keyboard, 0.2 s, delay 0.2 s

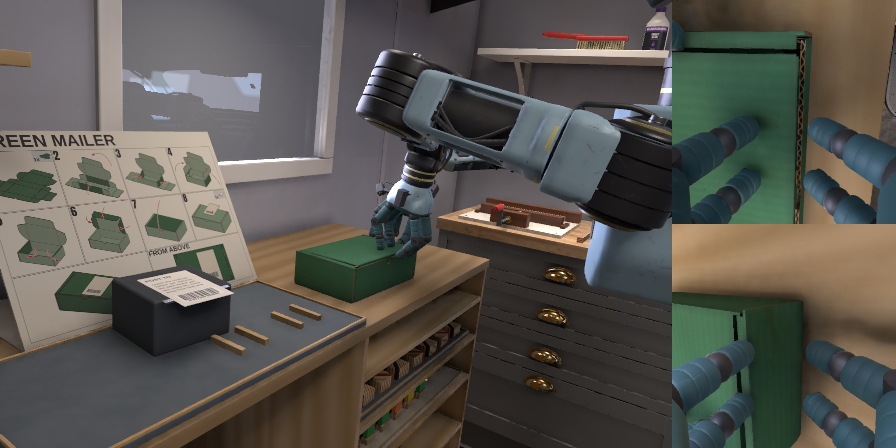R 131 281 1124, -43 80 -43, 49 60 63, 29, tips 19 -25 131, 19 21 130, -19 20 130, -19 -27 130. L 140 264 997, -16 98 12, 77 20 -61, 28, tips 18 22 130, 19 -23 130, -19 -23 130, -19 21 130. Base. Camera 1226, 2 22 97, 100 -8 0

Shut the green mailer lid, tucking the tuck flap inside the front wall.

R> a1 r15 s1 x3 thumb 0 -1 1 index 0 4 1 middle 0 4 1 ring 0 -3 1 L> a1 r22 s6 i1 j1 z8 middle 0 -1 1
